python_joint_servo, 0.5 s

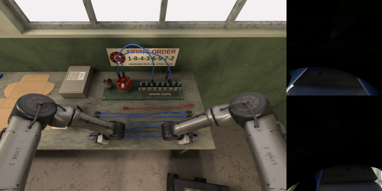R joints 80 21 -137 101 69 -105 3, 400 -278 23, 0 -88 -48, 100 1 0, 19. L joints 80 21 -136 100 69 -106 3, 400 276 23, -1 87 -49, -100 -1 0, 19. Torso joints 395. Base. Head 0 58. Camera 229 0 710, 53 0 -85, 0 -100 0
right.servo_j([1.402, 0.358, -2.390, 1.757, 1.206, -1.834, 0.056])
right.gripper.move(0.019)
left.servo_j([1.393, 0.365, -2.369, 1.752, 1.206, -1.845, 0.059])
left.gripper.move(0.019)
torso.move(0.395)
base.move(0.000, 0.000, 0.000)
head.move(-0.001, 1.011)

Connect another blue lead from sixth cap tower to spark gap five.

right.servo_j([1.403, 0.358, -2.388, 1.755, 1.208, -1.834, 0.056])
right.gripper.move(0.000)
left.gripper.move(0.000)
